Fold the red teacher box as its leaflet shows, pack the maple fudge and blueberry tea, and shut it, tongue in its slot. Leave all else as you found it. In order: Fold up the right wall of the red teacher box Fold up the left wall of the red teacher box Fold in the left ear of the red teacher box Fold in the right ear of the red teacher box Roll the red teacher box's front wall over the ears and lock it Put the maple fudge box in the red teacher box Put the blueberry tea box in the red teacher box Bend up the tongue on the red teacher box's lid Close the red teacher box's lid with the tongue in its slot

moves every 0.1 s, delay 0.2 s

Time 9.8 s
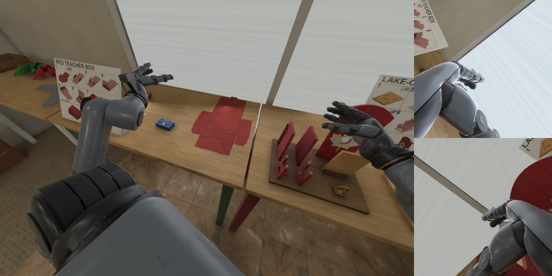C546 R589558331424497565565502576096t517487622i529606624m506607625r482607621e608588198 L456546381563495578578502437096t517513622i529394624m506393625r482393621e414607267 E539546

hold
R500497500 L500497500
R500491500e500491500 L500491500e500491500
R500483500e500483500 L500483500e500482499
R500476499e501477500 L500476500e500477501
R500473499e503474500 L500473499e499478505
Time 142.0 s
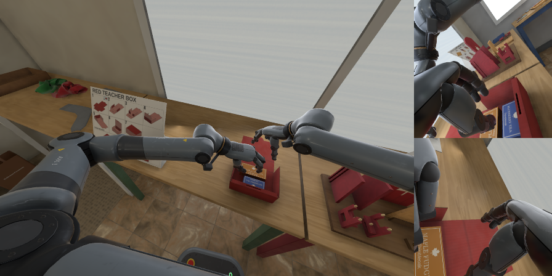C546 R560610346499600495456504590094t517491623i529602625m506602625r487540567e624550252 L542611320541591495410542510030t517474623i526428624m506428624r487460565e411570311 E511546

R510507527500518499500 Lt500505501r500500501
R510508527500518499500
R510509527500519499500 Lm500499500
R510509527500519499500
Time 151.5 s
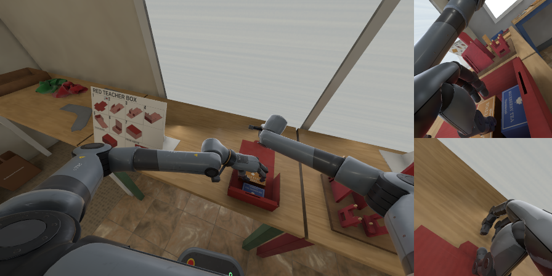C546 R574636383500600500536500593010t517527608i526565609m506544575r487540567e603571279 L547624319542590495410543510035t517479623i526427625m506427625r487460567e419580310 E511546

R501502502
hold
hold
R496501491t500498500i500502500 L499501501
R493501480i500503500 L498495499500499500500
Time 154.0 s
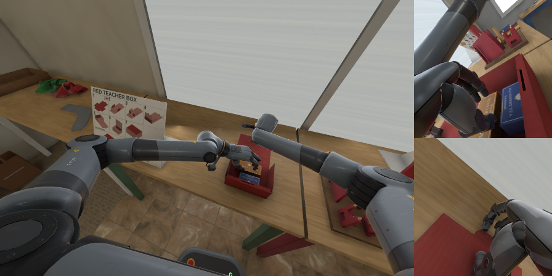C546 R567638390500600500536500593021t517521607i526572609m506544575r487540567e596573285 L544625334543590497410543505032t518476623i526427625m506427625r487460567e418574314 E511546

R505494514498500501500
R508496521497500501500t500500499i500499499 Lt494513501
R509499525497500501500 Lt494514500
R508500525498500501500i500498499
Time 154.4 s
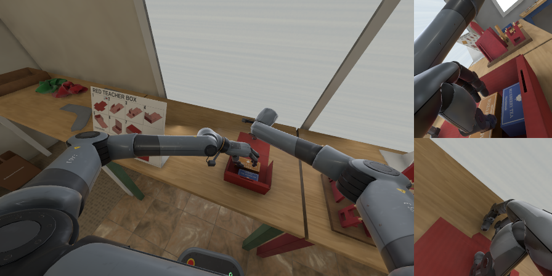C546 R568636395499600498536503593022t518520609i526574610m506544575r487540567e591571288 L544624336543590497410543505033t518477624i526427625m506427625r487460567e419572314 E511546

R505500516499500500500
R502500506t499501500 Lt494514500
Lt494515500
hold
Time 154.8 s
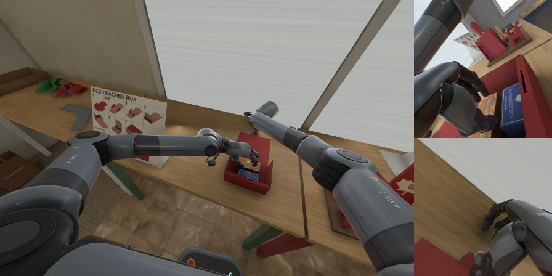C546 R571636403497600494536507593022t518520608i526572609m506544575r487540567e579569295 L544624336543590497410543505033t518477624i526427625m506427625r487460567e419572314 E511546

R500502499
R500503488500501500500
R501504477500502500500
R501507476e530503483 Lt495515500
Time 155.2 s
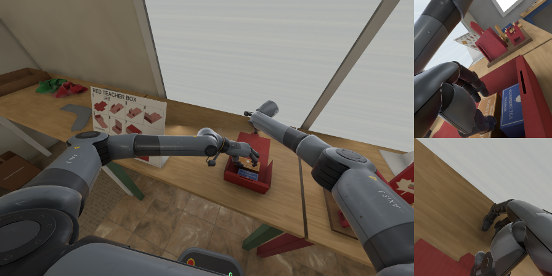C546 R571635403498600494536506593021t517521608i526572609m506544575r487540567e579569295 L544624336543590497410543505034t517478624i526427625m506427625r487460567e419572314 E511546

R500509481500501500500e520502487
R498509488e512502491
R497508493
R496506493 Lt496514500
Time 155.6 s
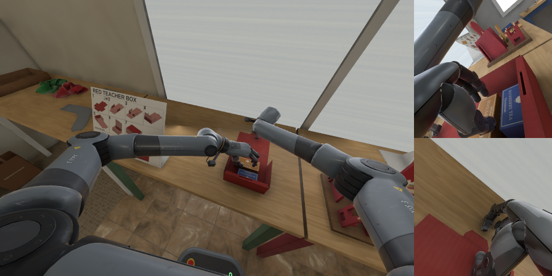C546 R571638394498600495538505592021t517521608i526572609m506544575r487540567e591571288 L544624337543590497410543505036t516480623i526427625m506427625r487460567e419572314 E511546

R496506492
R496506494i500498500
Rt500503499i499492498m500500499r500500499
Rt501508498i499487497m500500497r500500497 Lt497514501
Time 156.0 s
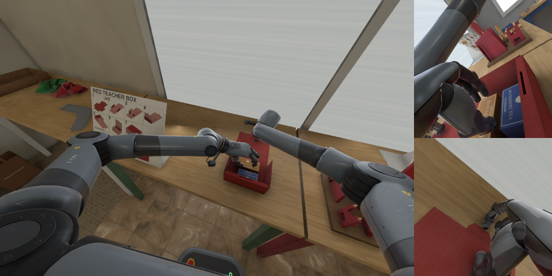C546 R570638391498600496539504592023t517521608i527578609m506544575r487540567e594571286 L544624336543590497410543505036t516479623i526427625m506427625r487460567e419572314 E511546

Rt501506498i499489497
R497506497499499500500t501503499m500500497r500500497
R497506497t500501500i499489498m500500497r500500498
Rt500501500r500501498
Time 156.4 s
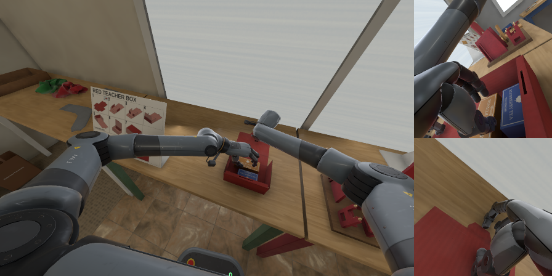C546 R570638390498600496539504592018t518527606i527578609m506544572r487540564e594571286 L544624336543590497410543505036t517479623i526427625m506427625r487460567e419572314 E511546

Rt500502500i499488497m500500498r500501498 Lt495513501
Ri499488497m500500498r500501498e500497502
Rt500502500i499487497e502487504
Rt500502499m500500498r500500498e502481506
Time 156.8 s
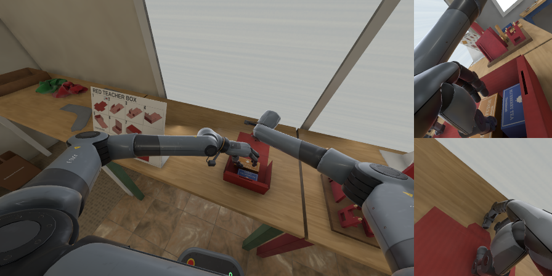C546 R571638390498600497539504592016t518528606i527577609m506544569r487541562e594572285 L544624336543590497410543505036t517479624i526427625m506427625r487460567e419572314 E511546

Rt500502499i499486496m500500498r500501498e501478507 Lt495512500
R496505497t500502499m500500497r500501498e500477507
Rt500500501i499488497r500501498e498478508
Rt499490502i499496500m500500503r500499503e496478508
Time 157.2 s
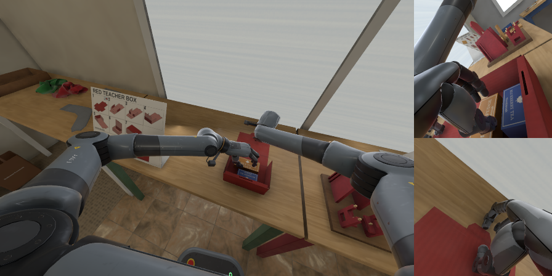C546 R571639390498600497539504592013t518531605i527576609m506544567r487542559e595564288 L544624336543590497410543505036t517479624i526427625m506427625r487460567e419572314 E511546

R496505497i499495500m500500510r500497507e494478508 Lt494512500
R497504499500499500500i499494500e496488505
R498504502501499499500i499492500m500500506r500499505e497498503
R498503503504499498500i499491499 Lt495511500
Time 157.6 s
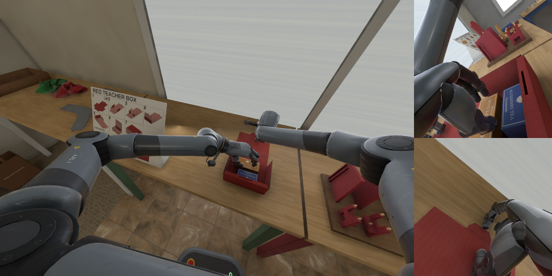C546 R571638390498600497539504592021t517523607i527577609m506544572r487540563e594554291 L544624337543590497410543505036t517480624i526427625m506427625r487460567e419572314 E511546

R498501501507499497500i499492499
R497500499509499496500i499493498
R497499498511499495500t500500501i499493498
R496499497511499495500
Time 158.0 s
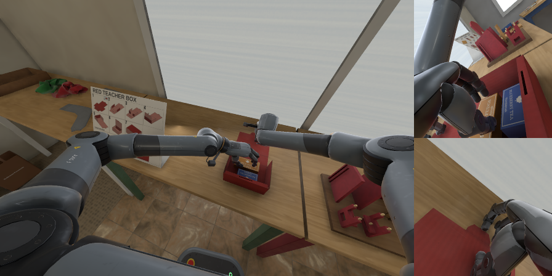C546 R571638391502600505539495592021t517521607i526574610m506544575r487540566e595554290 L544624336543590497410543505036t517479623i526427625m506427625r487460567e419572314 E511546

R496500497510499496500i499492497
R496500496509499497500 Lt495510500
R496501495507499497500t501499500
R497502497504499498500i499492497
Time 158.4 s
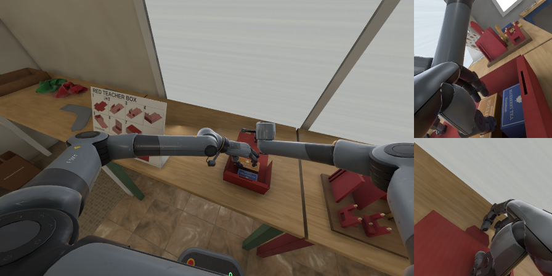C546 R570637391509598520538478590021t517521608i526573610m506544575r487540566e598556288 L544624336543590497410543505035t517479623i526427625m506427625r487460567e419572314 E511546

Ri499493497
R498505500
Lt495510501
Ri500497500
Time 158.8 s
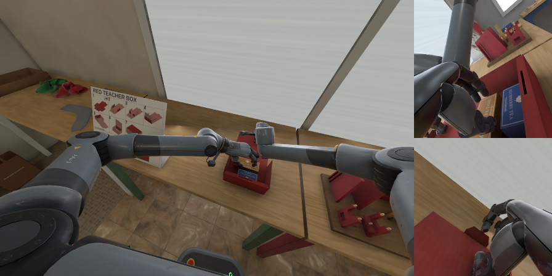C546 R570636390511596526537472588020t518520608i526570608m506544575r487540566e600558286 L544624337543590497410543505035t517479623i526427625m506427625r487460567e419572314 E511546

Lt495509501
Ri500499501
hold
R499505499497500501500t499500500i500500502
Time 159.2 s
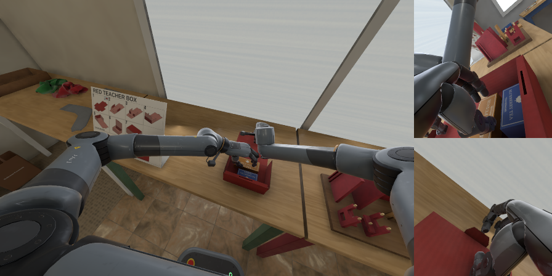C546 R570636390511596526537472588019t518520608i526568607m506544575r487540566e600558286 L544624337543590497410543505035t516479623i526427625m506427625r487460567e419572314 E511546

R498504497493500503500i500501502e499490502 Lt496509501
R498503495490500504500
R497504494489500503500
R497506494490500503500i500499501
